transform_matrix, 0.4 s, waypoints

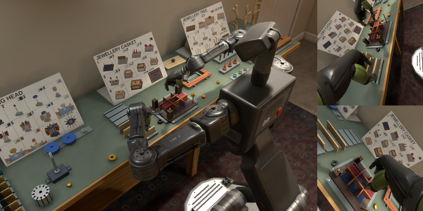R 470 12 137, 3 1 -100, 92 40 3, 32, tips 15 14 124, 15 79 126, 6 44 75, -10 40 66, -21 39 59. L 371 278 124, -1 -1 -100, -64 77 0, 18, tips 15 -24 124, 15 -70 126, 7 -43 74, -10 -40 66, -22 -39 60. Base. Camera -391 886 1125, 56 -50 -67, -67 -74 -1
right matrix: -0.396 0.918 0.031 0.470 0.918 0.396 0.007 0.012 -0.006 0.031 -0.999 0.137; gripper: 0.032; thumb: 0.015 0.014 0.124; index: 0.015 0.079 0.126; middle: 0.006 0.044 0.075; ring: -0.010 0.040 0.066; little: -0.021 0.039 0.059
left matrix: -0.766 -0.643 -0.009 0.371 -0.643 0.766 -0.012 0.278 0.014 -0.003 -1.000 0.124; gripper: 0.018; thumb: 0.015 -0.024 0.124; index: 0.015 -0.070 0.126; middle: 0.007 -0.043 0.074; ring: -0.010 -0.040 0.066; little: -0.022 -0.039 0.060
base: 0.000 0.000 0.000

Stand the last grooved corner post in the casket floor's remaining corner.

right matrix: -0.749 0.662 0.025 0.556 0.662 0.749 0.008 -0.111 -0.014 0.023 -1.000 0.138; thumb: 0.016 0.014 0.124
left matrix: -0.766 -0.643 -0.008 0.371 -0.643 0.766 -0.010 0.279 0.013 -0.003 -1.000 0.124; thumb: 0.015 -0.023 0.124; middle: 0.007 -0.043 0.075; ring: -0.010 -0.040 0.065; little: -0.021 -0.039 0.060
